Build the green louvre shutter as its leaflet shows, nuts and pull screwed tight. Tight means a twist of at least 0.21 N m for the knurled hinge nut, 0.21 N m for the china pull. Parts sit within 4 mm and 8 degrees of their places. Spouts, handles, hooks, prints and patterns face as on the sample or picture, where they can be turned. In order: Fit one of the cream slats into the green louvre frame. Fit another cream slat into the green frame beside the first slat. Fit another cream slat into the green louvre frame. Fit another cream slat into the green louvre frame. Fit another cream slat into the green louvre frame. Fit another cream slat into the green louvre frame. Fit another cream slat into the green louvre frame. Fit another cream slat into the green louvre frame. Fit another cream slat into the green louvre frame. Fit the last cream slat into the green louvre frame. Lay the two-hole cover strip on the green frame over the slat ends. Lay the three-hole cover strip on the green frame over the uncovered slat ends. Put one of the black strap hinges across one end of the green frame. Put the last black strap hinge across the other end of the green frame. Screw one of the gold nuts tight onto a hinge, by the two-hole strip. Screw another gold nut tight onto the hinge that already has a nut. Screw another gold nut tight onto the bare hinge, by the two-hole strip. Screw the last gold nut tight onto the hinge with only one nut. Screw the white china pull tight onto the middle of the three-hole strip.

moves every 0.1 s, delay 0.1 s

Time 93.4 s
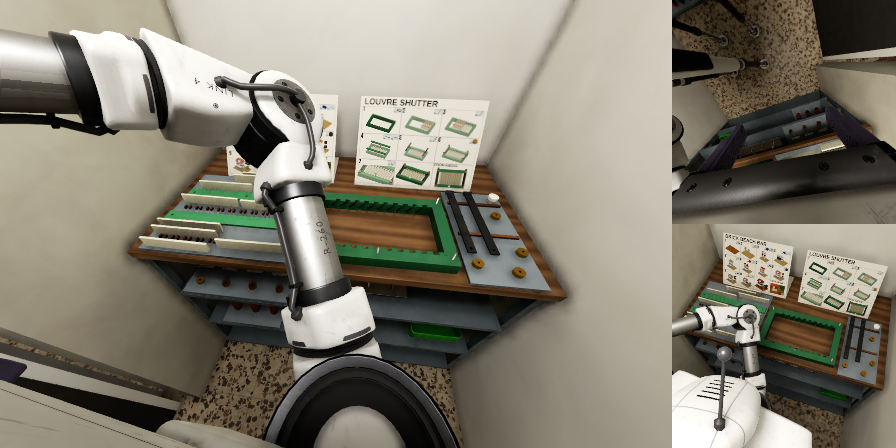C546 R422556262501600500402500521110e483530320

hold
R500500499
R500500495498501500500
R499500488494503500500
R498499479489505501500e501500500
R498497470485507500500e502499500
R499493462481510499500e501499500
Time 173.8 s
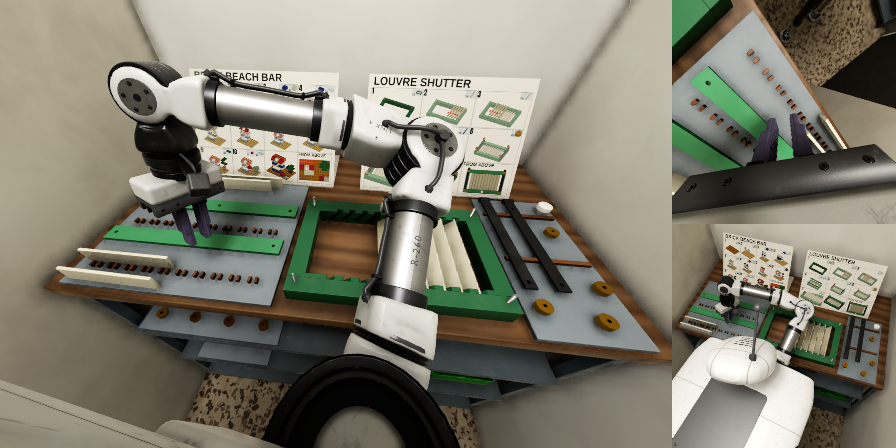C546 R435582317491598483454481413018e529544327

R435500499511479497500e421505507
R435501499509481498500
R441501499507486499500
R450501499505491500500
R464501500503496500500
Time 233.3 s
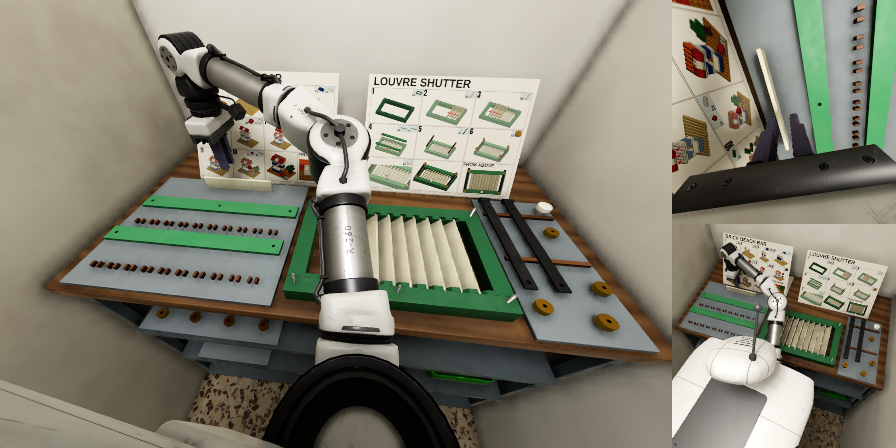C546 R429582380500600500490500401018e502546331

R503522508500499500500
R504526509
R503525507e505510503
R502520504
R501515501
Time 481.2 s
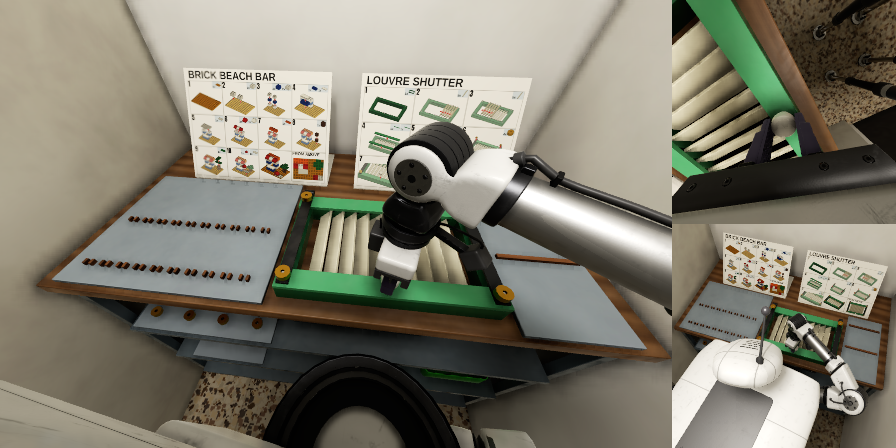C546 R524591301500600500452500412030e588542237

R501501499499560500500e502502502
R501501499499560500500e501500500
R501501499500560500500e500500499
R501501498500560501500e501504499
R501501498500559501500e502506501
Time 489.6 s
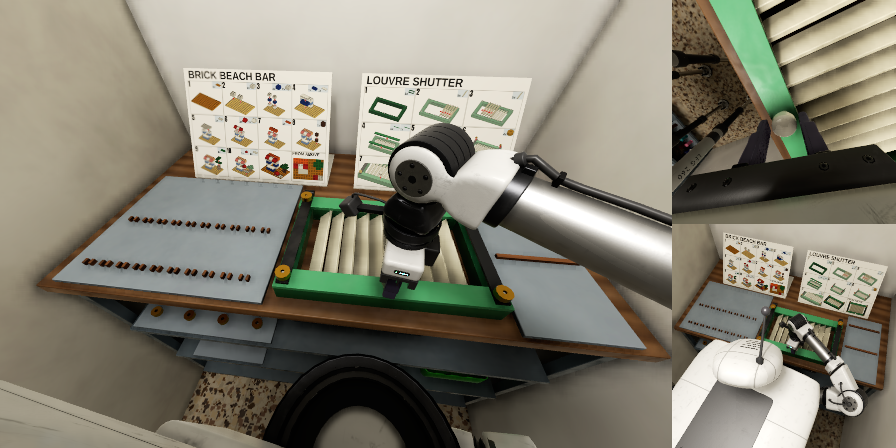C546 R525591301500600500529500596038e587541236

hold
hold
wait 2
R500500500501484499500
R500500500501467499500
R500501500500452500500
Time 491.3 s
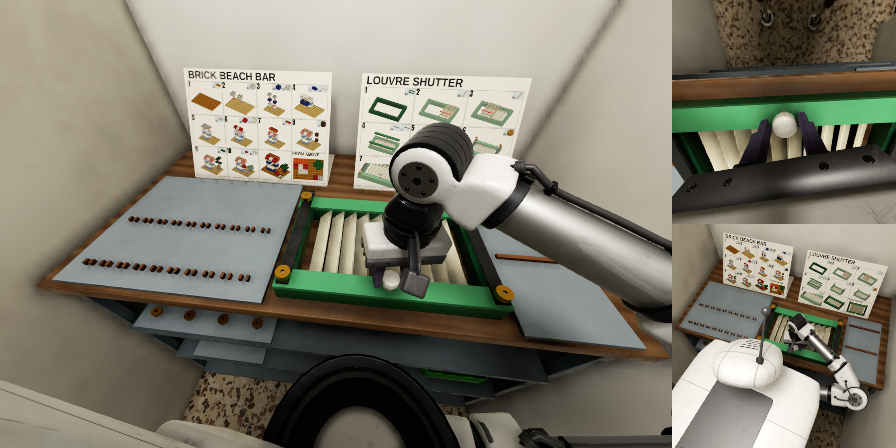C546 R524591301500600500402500481038e593554245

R500500500499440500500e501500500
R500500500500440500500e499498499
R500500500500440499500e500500502
R500500500500440499500e501501502
R500500500500440500500e500500500
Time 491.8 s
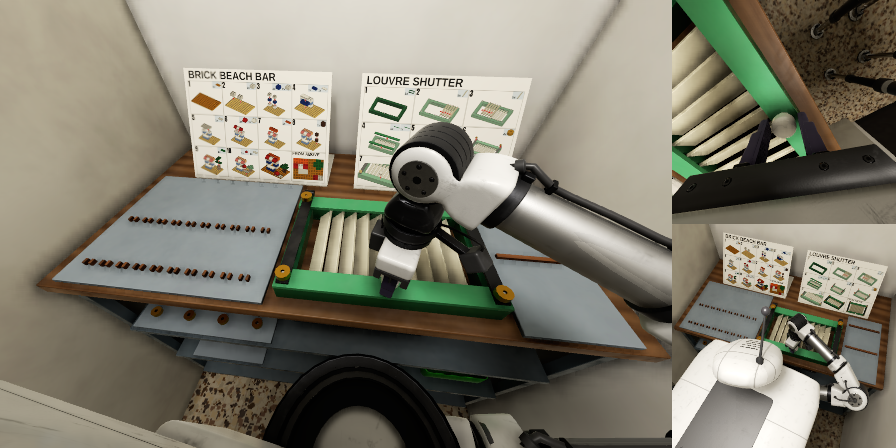C546 R525591301500600500477500403038e593554245

R500500500500440500500e500500500
R500500500500440500500e500501501
R500500500500440500500e500500500
R500500500500440500500e499497498
R500500500500440500500e500499500
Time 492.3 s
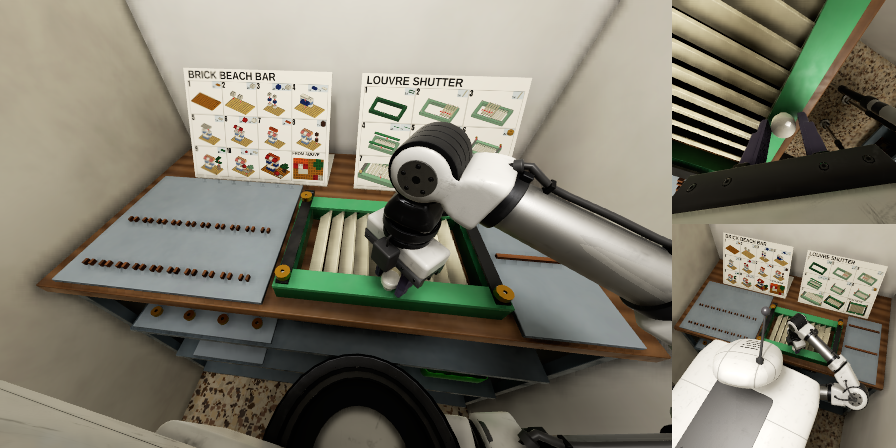C546 R525591301500600500573500431038e592554245

R500501500500440499500e500499500
R500500500500440500500e499499499
R500500500500441500481e502506503
R500500500500447500500e505518513
R500500500500456500500
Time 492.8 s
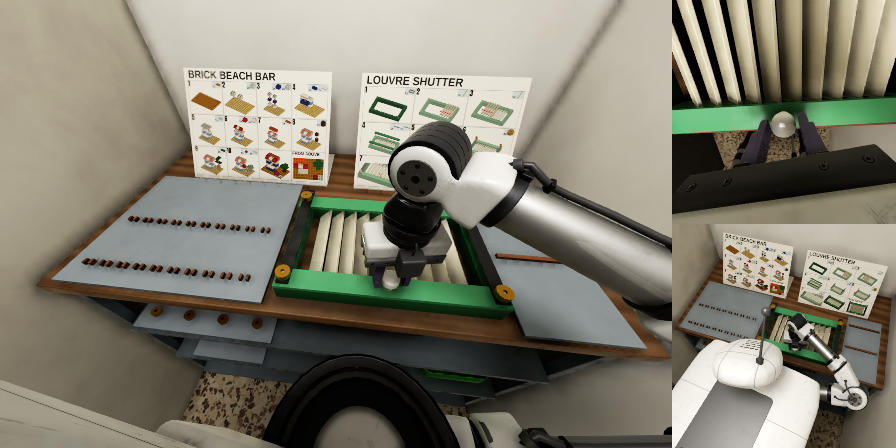C546 R525591301500600500598500518038e593554245

R500500500500474500500
R500500500500490500500
hold
hold
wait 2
R500500500500516500500e497486490
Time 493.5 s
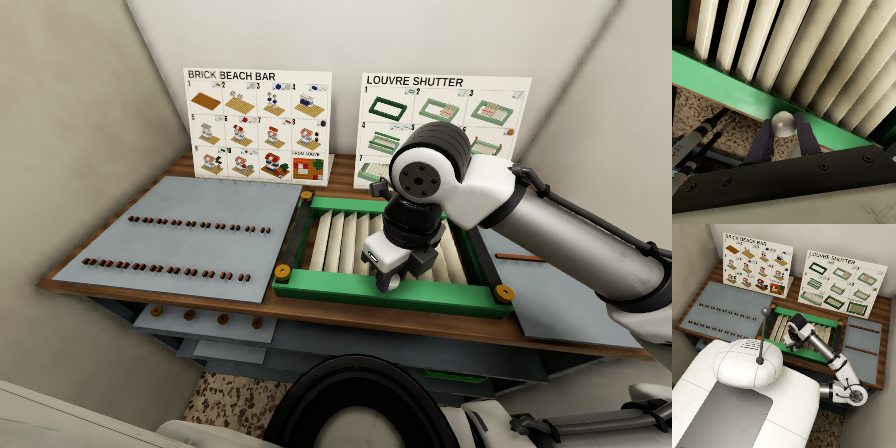C546 R525591301500600500583500556030e594562251

R500500500500533500500
R500500500500548500500e490465473
R500500501500555500500e486459470
R500500501500559500500
R501500501500560500500e489475482
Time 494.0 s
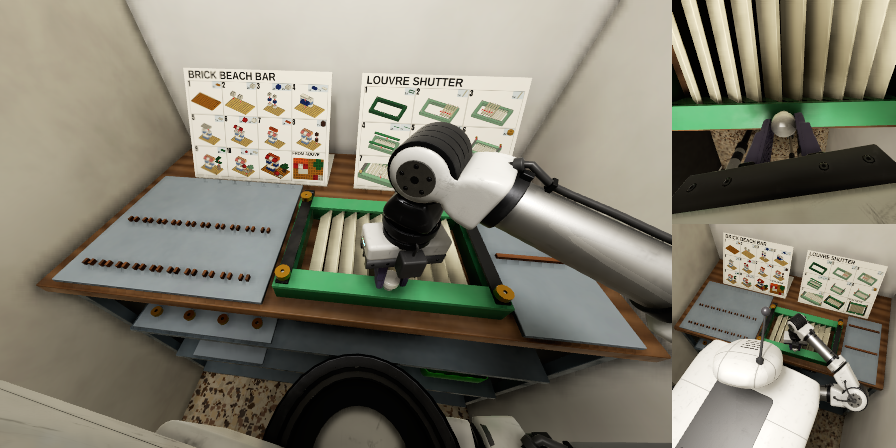C546 R524591301500600500600500501030e591549242

R501500501500560500500e495489492
R501500500500560500500e499499499
R501500500501561500500e501503501
R501500500500561500500e502504501
R501500500500560500500e500500499
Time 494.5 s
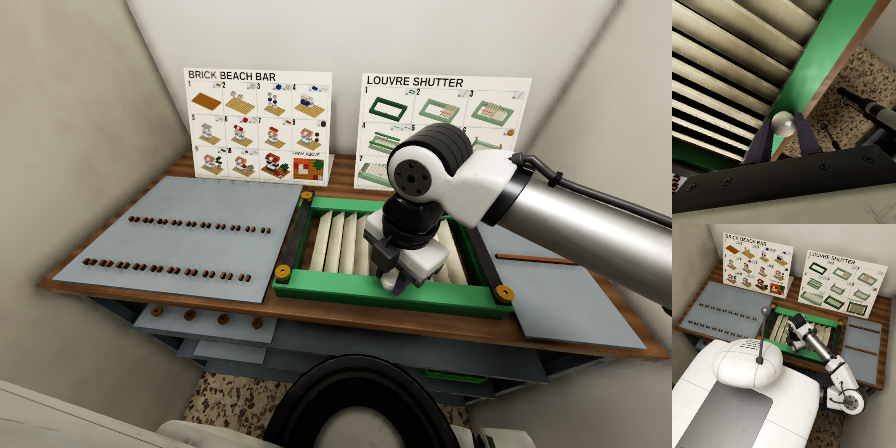C546 R524591301500600499551500414030e588543237

R501500500500560500500e500500498
R502500500500560500500e501502500
R502500499500560500500e499500498
R502500499500560500500e499499497
R501500499500560500500e499500499
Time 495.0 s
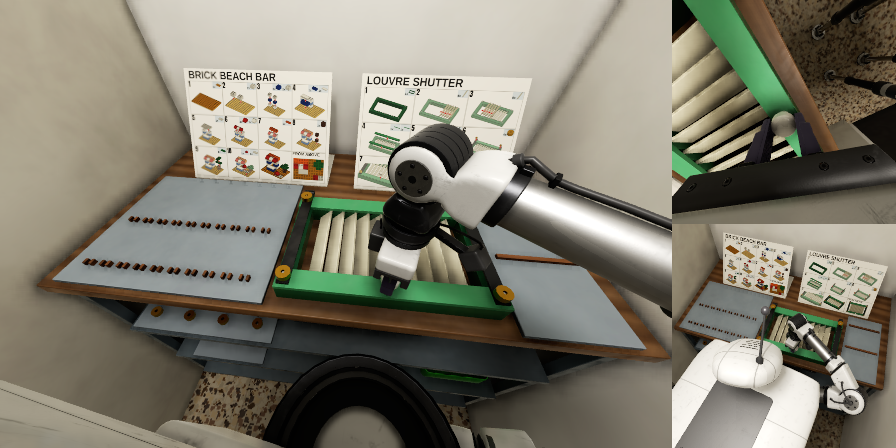C546 R524591301499600500442500418030e588543237

R501500499500560500500e501503501
R501500499499560500500e500500500
R501500498499560500500e499498498
R501500498500560500500e500500499
R501500498500560500500e502504501
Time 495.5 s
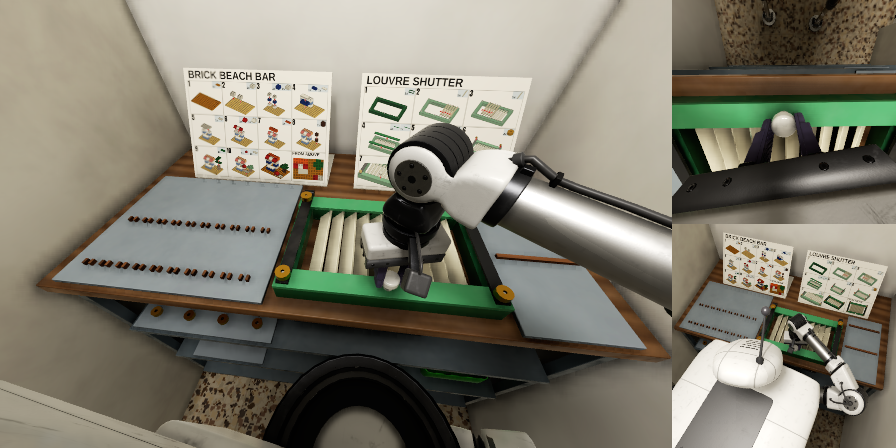C546 R524591301500600500400500509030e588542237

R500500498500560501500e502505501
R500500498500560501500e500501499
R500500499500560501500e500500499
R500500499500560501500e501503500
R500500499500559501510e500500497
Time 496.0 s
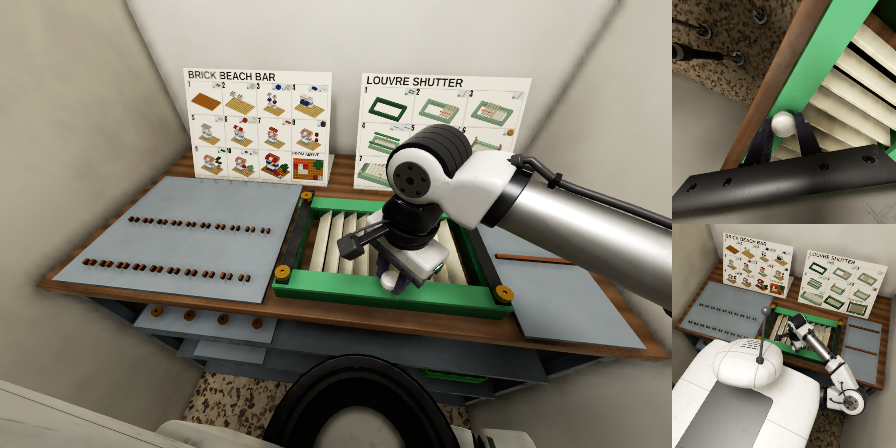C546 R525591301501600500448500586030e588542237

R499500499500553501508e500499497
R499500499501544501500e499499497
R499500500501527501500
hold
R500500500500502500500
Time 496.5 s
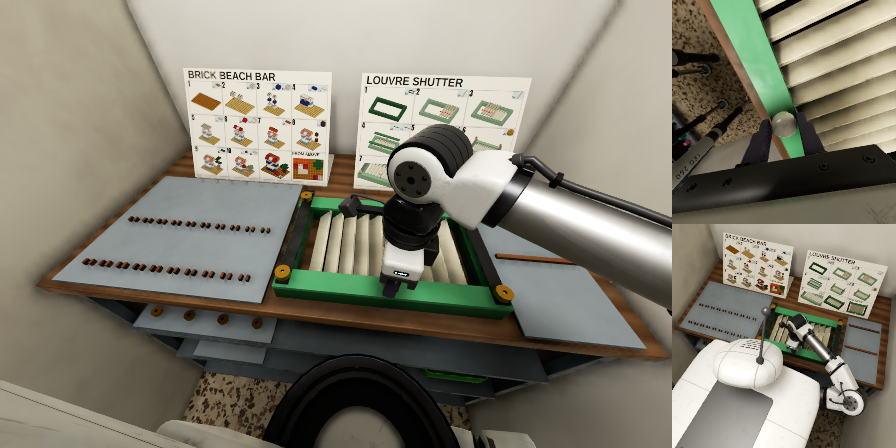C546 R524591301500600500527500596040e587542236

hold
hold
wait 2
R500500500500483500500
R500500500500466500500
R500500500500452500500
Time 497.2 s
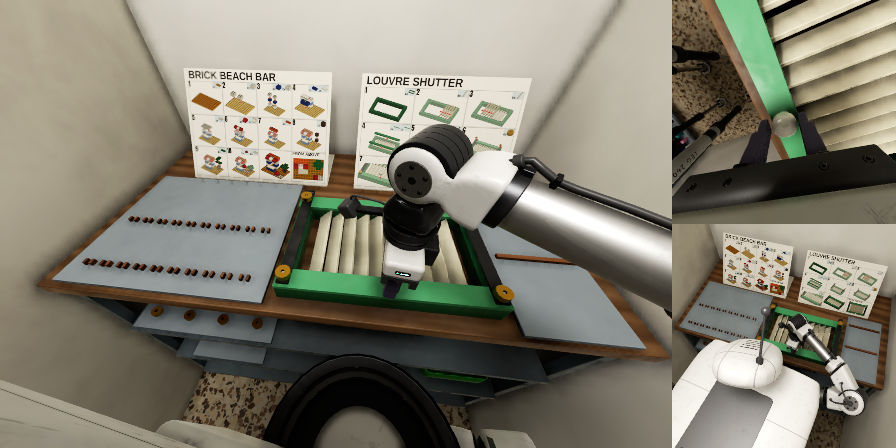C546 R524591301500600500507500600038e589546239

R500500500500445500500e512531522
R500500500500441500500e506517512
R500501500500440499500e500501502
R500500500500440499500e500500502
R500500500500440499500e500501503
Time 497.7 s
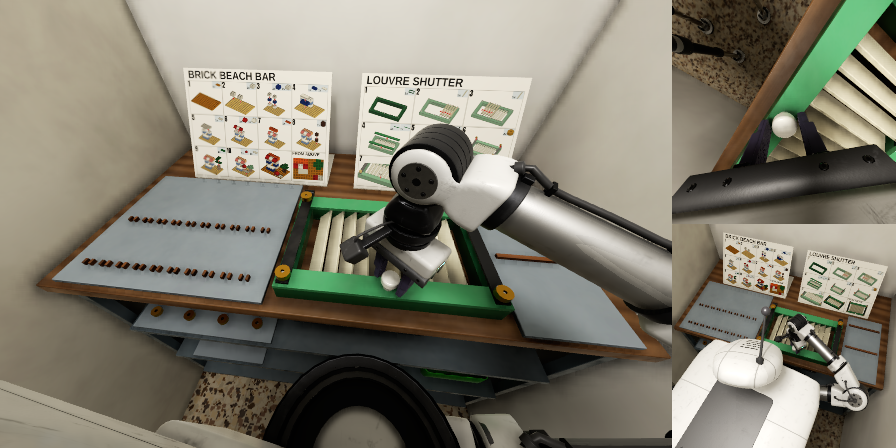C546 R524591301500600500420500560038e592554244

R500500500500440500500e499499500
R500500500500440500500e499499500
R500500500499440500500e500500502
R500500500500440499500e500499501
R500500500500440499500e500497498
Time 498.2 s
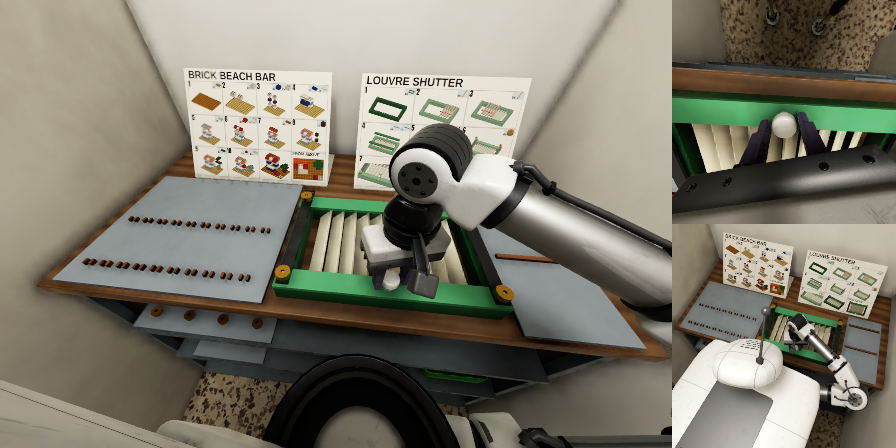C546 R524591301500600500408500461038e593554245

R500500500500440500500e500500500
R500500500500440500500e500501500
R500500500500440500500e499498498
R500500499500440499500e500500501
R500500500500440499500e500500502
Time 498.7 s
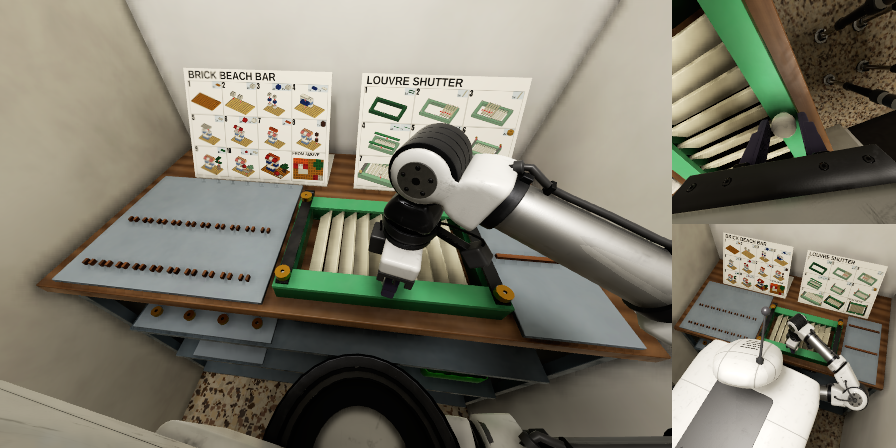C546 R524591301500600500478500403038e592554245

R500500500500440500500e500499499
R500500500500440500500e500500499
R500500500500440500500e501502501
R500500500500440500500e500500500
R500500500500440500500e499497498
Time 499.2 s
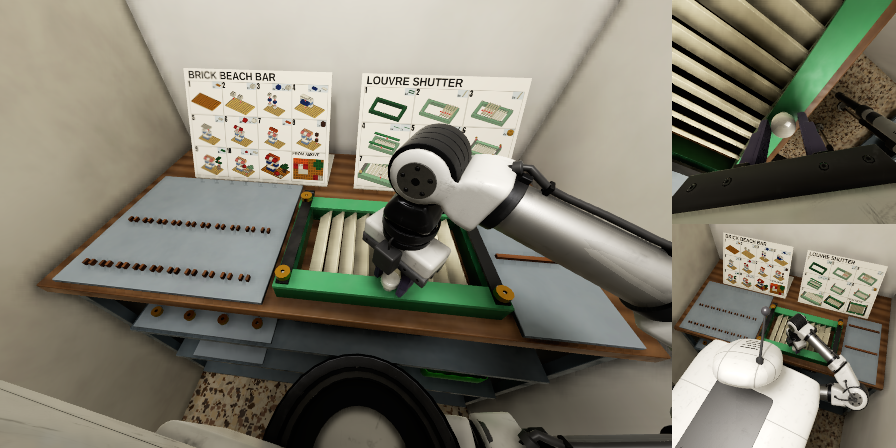C546 R524592301500600500580500440038e593554245

R500500500500440500500e500500499
R500500500500440500500e500500500
R500500500500441500481e502508506
R500500500501447500500e504519514
R500501500501456500500
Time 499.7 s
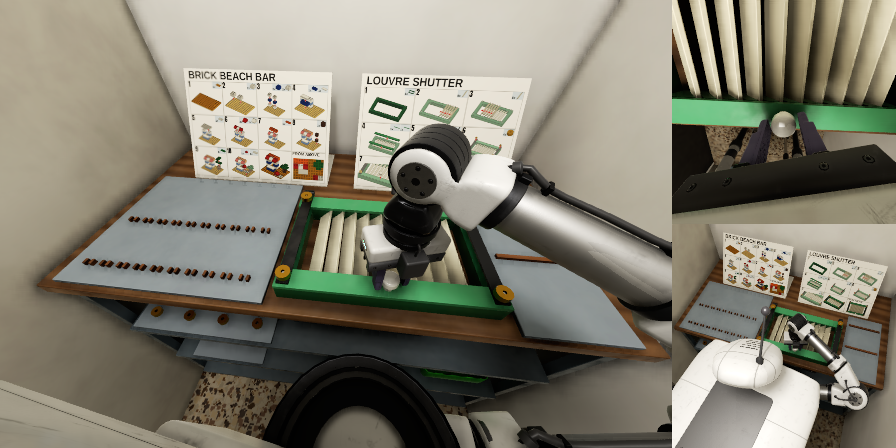C546 R524591301500600500593500536038e593557247

R500500500500474500500
R500500500500490499500
hold
R500500500500500500500
hold
hold
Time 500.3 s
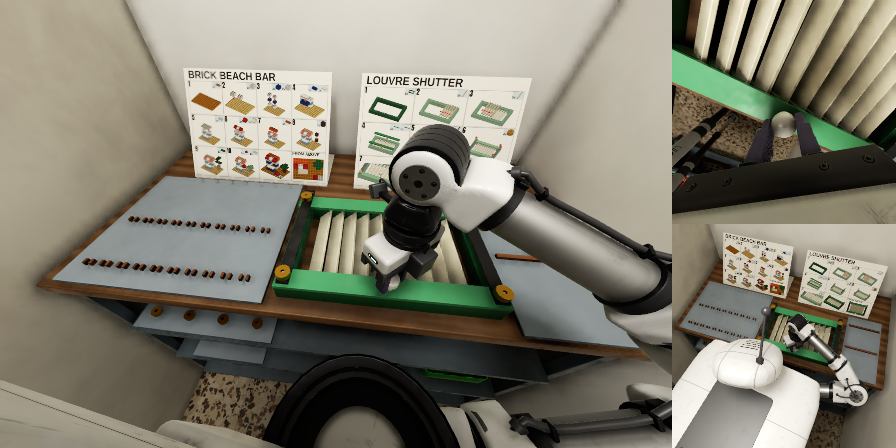C546 R525591301500600500582500557030e594562251

hold
R500500500500516500500e497486490
R500500500500534500500e494473480
R500499500500548500500e490464474
R500499500500555501500e486462472
R500499500500559501500e483460471
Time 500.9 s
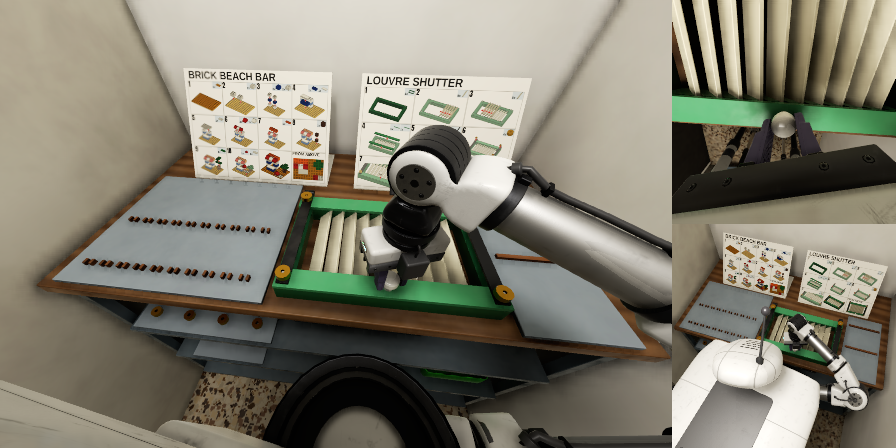C546 R524592301500600500600500501030e591550242

R500499500500560501500e487473481
R501499500500560501500e495491492
R501499500500560501500e500501500
R501499500500560500500e502503501
R501499500500560500500e500500499
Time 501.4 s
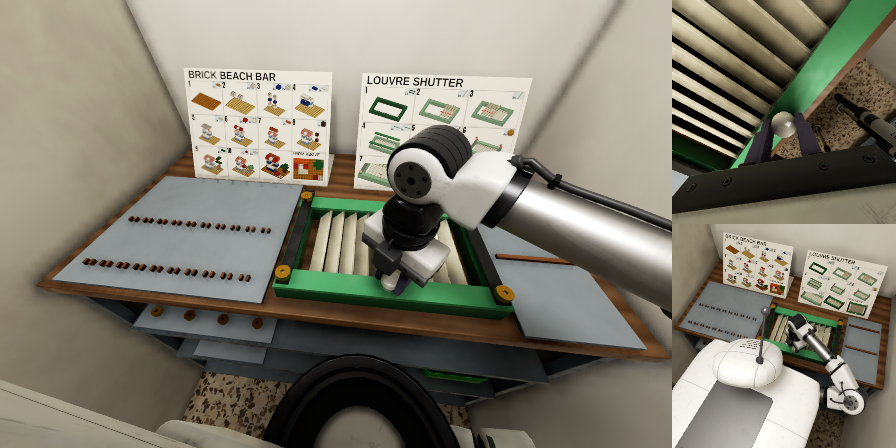C546 R524592301500600500551500414030e588543237

R501499500501560500500e499500499
R501499500501560500500e501502500
R501499500500560500500e499498498
R502499499500560500500e498498497
R501499499500560500500e500500498
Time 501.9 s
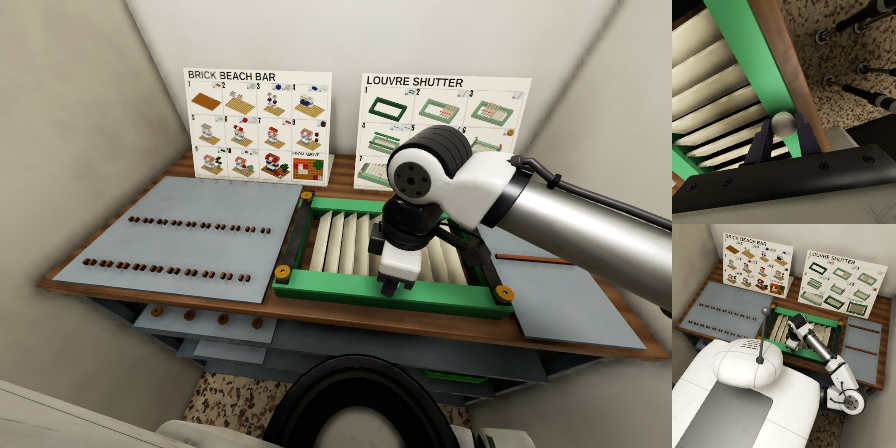C546 R524592301500600500461500408030e588543237

R501499499500560500500e502503501
R501499499500560500500e500500500
R501499499500560500500e498498499
R501499499499560500500e499498499
R501499499499560500500e501501501
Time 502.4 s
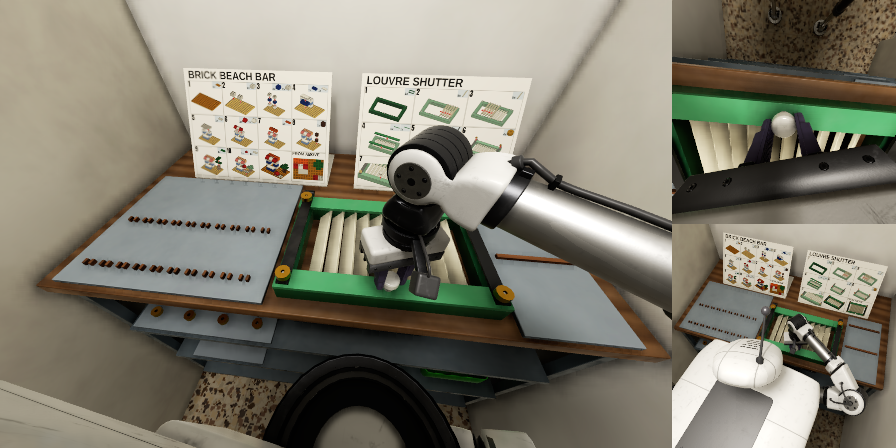C546 R524592301500600500401500487030e588543237

R500499499500560500500e503504502
R500499499500561500500e501501500
R500500500500495500500e500500500
hold
hold
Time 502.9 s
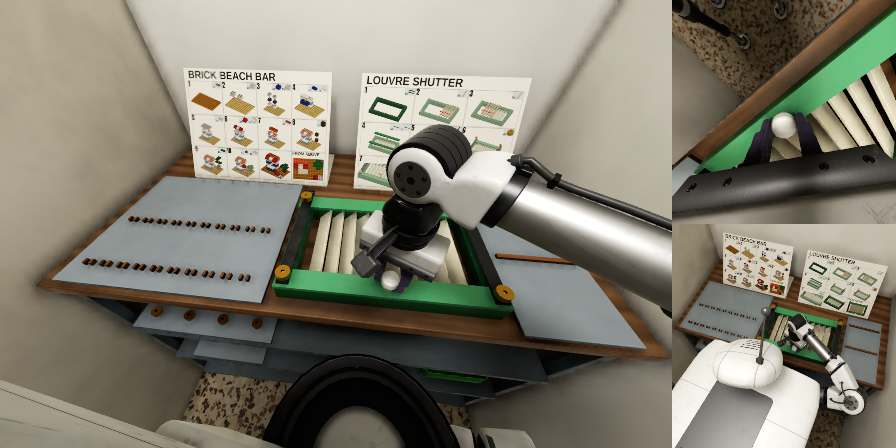C546 R524592301500600500407500537030e588543237

hold
hold
R500500500500503500500
R500500500500506500500
R500500500500506500500
hold
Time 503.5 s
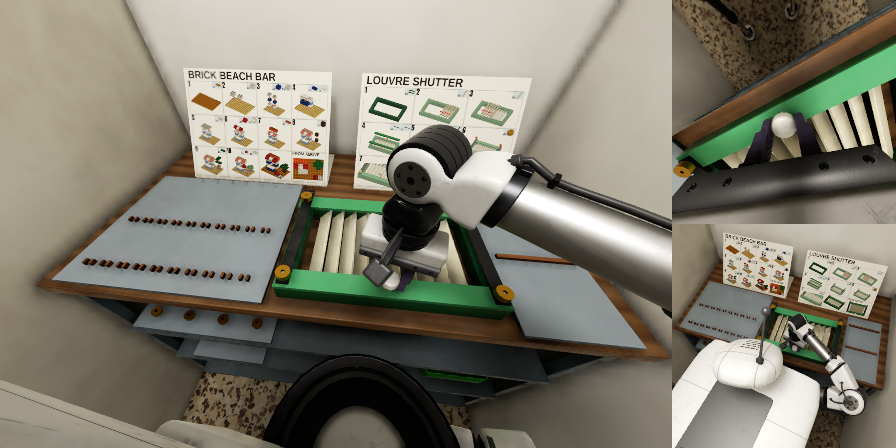C546 R524592301500600500407500537030e588543237

hold
R500500500500501500511
hold
hold
hold
hold
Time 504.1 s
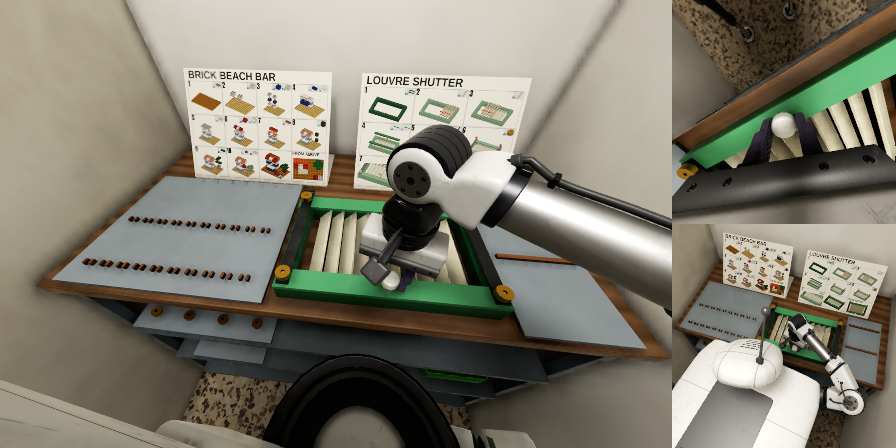C546 R524592301500600500408500539039e588542237

hold
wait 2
R500494500
R500486501
R500475503e502502511
R501466506500500500529e503502517
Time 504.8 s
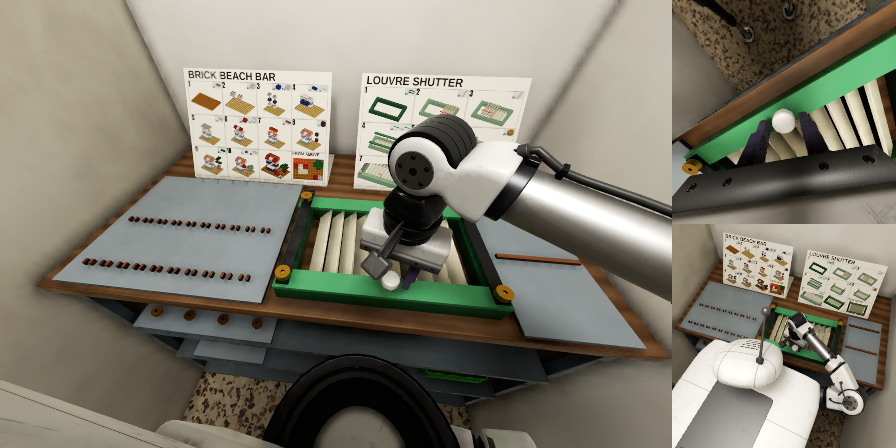C546 R524586302500600500408500540041e587542238

R501460510e500496519
R501456512e497491521
R501455512e497492524
R501458511e495489521
R501468509e494489514
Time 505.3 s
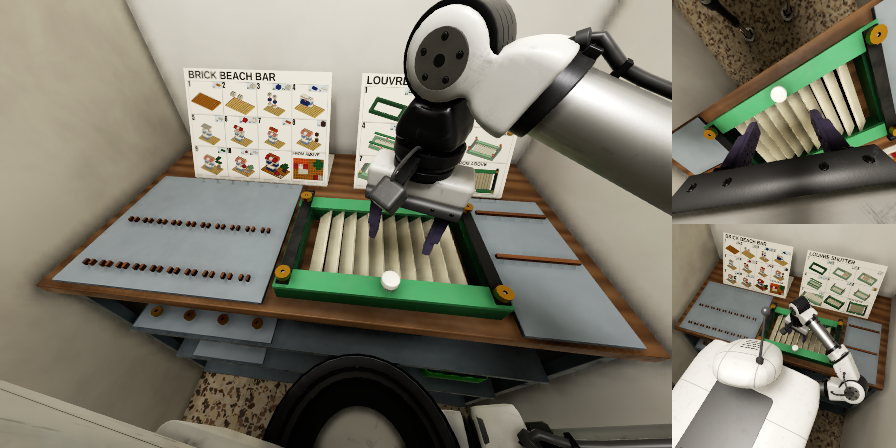C546 R525565307500600500408500539070e586539248

R501479506e497495513
R501490503e500501510
R500496501
hold
hold
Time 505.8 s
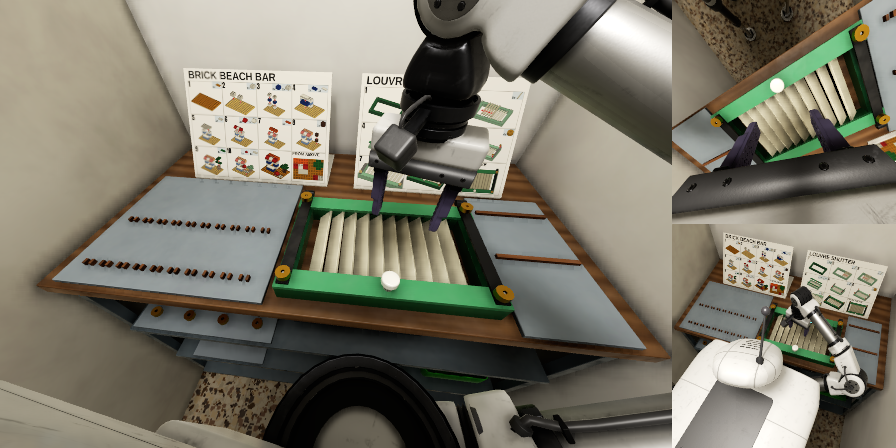C546 R525559309500600500408500539070e586538252

hold
hold
hold
hold
hold
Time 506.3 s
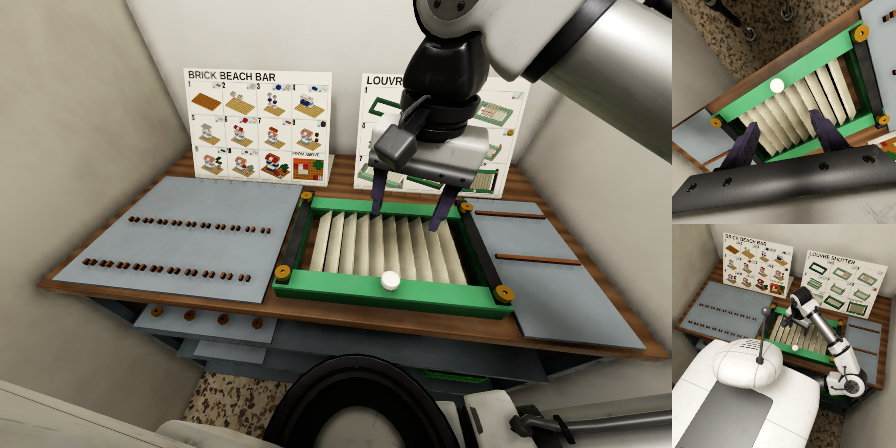C546 R525559309500600500408500539070e586537252

hold
hold
hold
hold
hold
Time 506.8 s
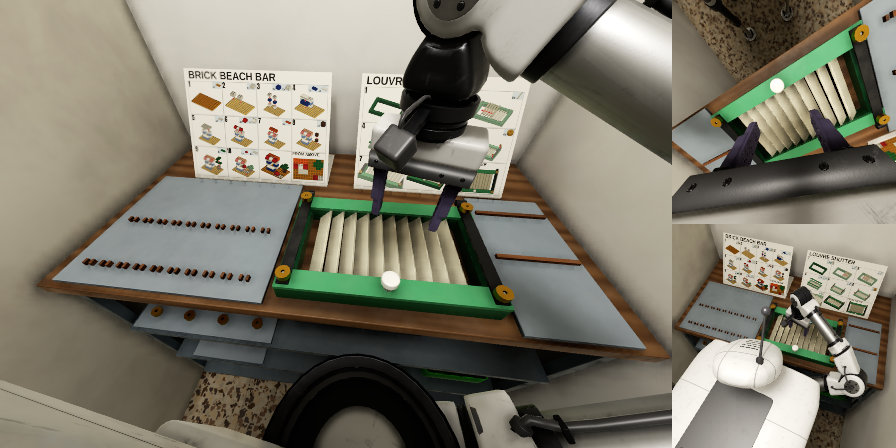C546 R525559309500600500408500539070e586537252

done
